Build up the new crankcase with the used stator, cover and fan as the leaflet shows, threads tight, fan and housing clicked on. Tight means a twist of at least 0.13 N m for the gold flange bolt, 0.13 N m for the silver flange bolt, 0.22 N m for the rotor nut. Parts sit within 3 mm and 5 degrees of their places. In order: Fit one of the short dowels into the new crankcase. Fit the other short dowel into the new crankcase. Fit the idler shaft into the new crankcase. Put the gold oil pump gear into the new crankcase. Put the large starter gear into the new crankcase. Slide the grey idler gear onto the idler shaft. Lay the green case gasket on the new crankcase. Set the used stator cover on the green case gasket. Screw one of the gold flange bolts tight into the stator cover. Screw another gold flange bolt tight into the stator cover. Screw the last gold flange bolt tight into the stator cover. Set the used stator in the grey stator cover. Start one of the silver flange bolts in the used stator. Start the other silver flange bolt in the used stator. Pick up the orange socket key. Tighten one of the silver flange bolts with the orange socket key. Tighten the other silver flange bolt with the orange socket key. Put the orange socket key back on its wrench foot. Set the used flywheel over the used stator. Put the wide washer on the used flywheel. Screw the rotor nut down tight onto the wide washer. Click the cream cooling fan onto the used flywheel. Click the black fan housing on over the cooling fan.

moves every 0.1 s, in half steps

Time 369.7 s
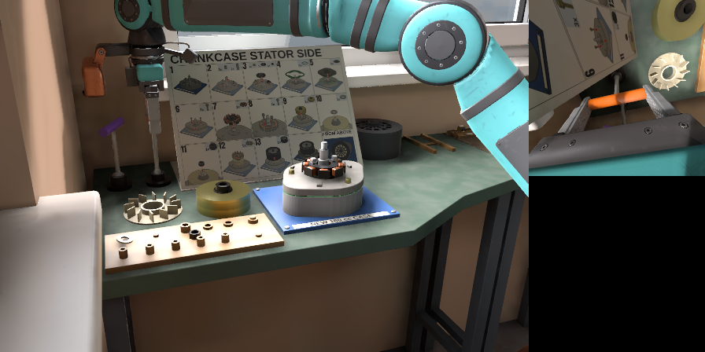C521 R443565495500600500529500404089

R514428484500484500500
R525428466500468500500
R550440435500444500500
R575454411500426500500
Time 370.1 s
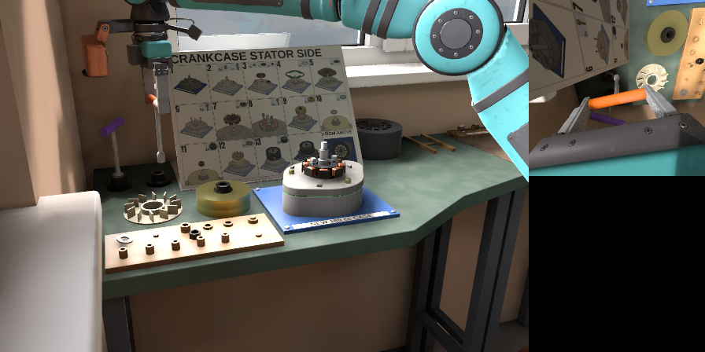C521 R448554487500600500551500414089

R602462405500416500500
R620462416500412500500
R634458436500410500500
R640454451500410500500
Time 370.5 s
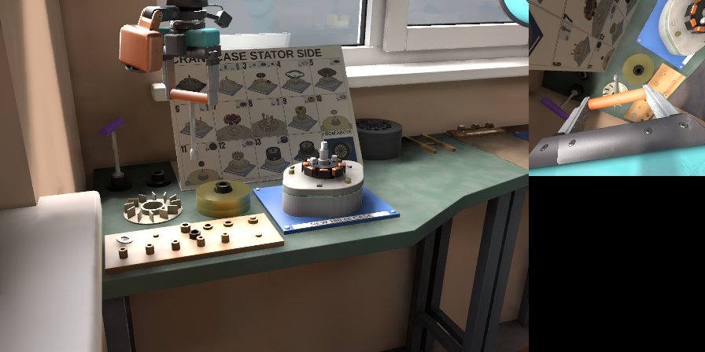C521 R470547473499600500588501453089

R646452463500410498500
R645450471500410498500
R646450475500408498500
R646450477500408498500
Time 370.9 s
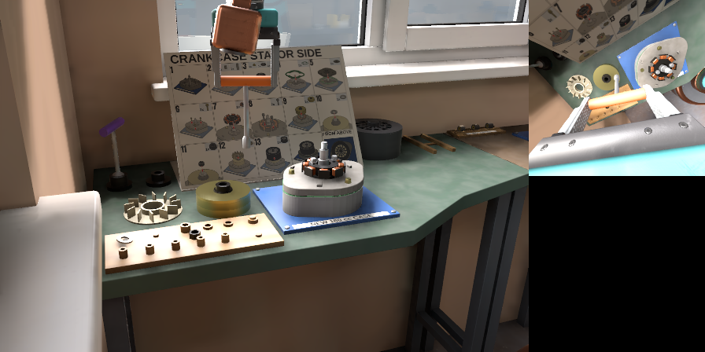C521 R495539468500600500600500509089

R648454476500410498500
R642460477500414498500
R619476481500428500500
R587492486500446498500
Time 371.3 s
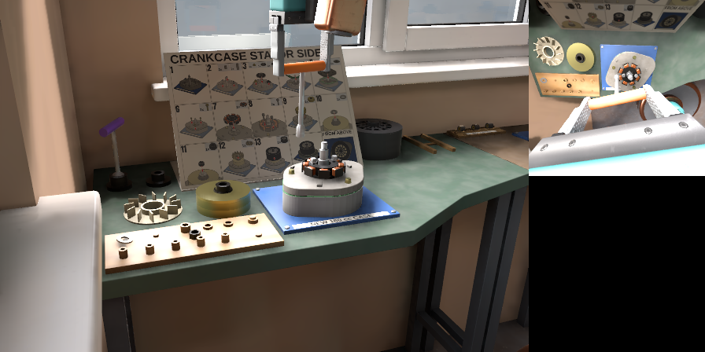C521 R519533464499600500583501556089

R549500492500468498500
hold
hold
hold
hold
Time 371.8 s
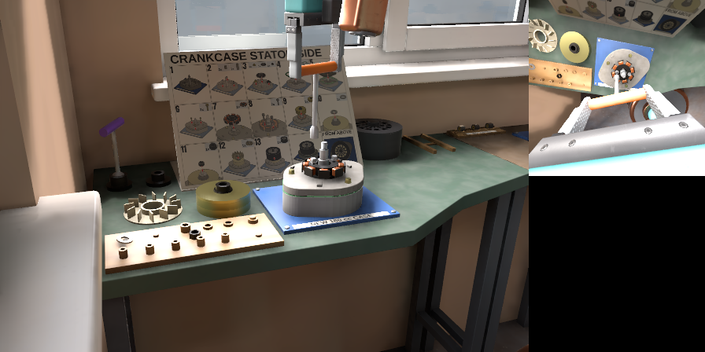C521 R523534464500600500577500564089

R502496500
R502496502
hold
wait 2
R502516500
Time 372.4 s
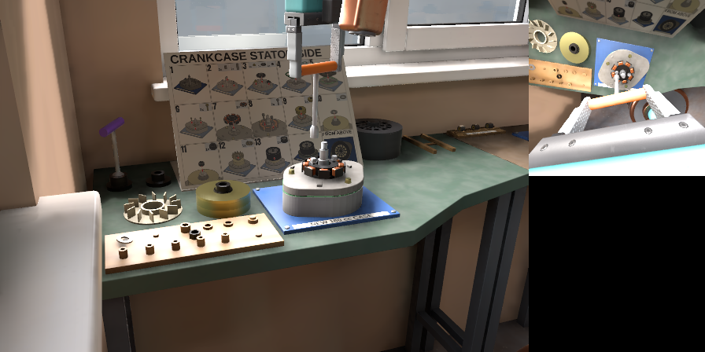C521 R523534464500600500577500564089

R502536500
R502550500
R502550500
R502540500
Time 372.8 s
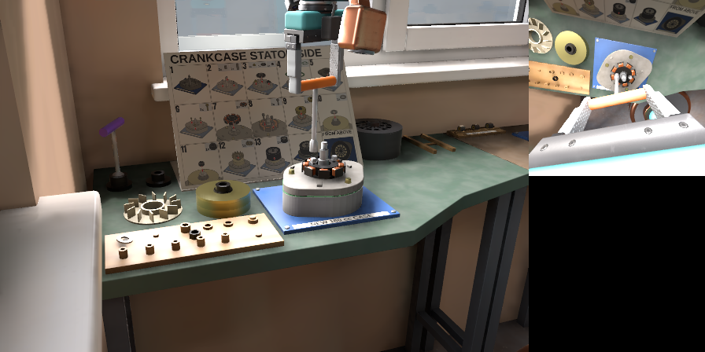C521 R523542464500600500577500564089

R502528500
R502514498
hold
hold
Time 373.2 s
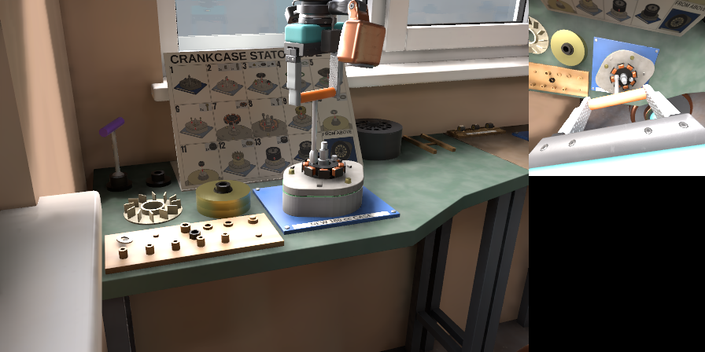C521 R523546464500600500577500564089

hold
R502498500500522500500
R502498500500548500500
R502498500500582500500
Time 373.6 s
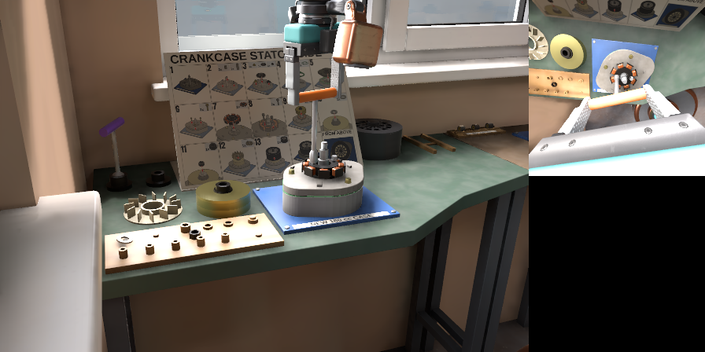C521 R523546464500600500584500554089

R502498498500606500500
R502498498500622500500
R502498498500628500500
R502498500500630500500
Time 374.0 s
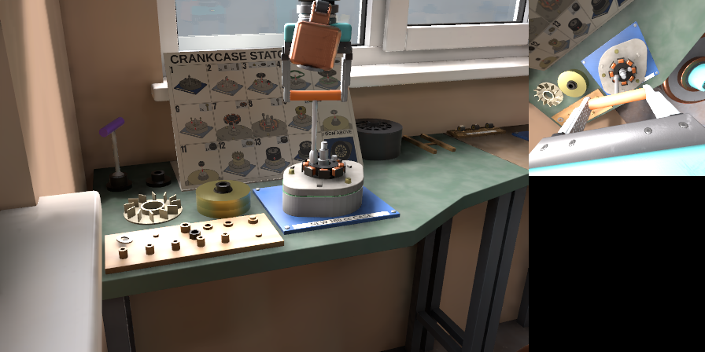C521 R523546464501600499599499486089

R502498500500628502500
R502498500502628502500
R502498498502628502500
R502498498502630500500
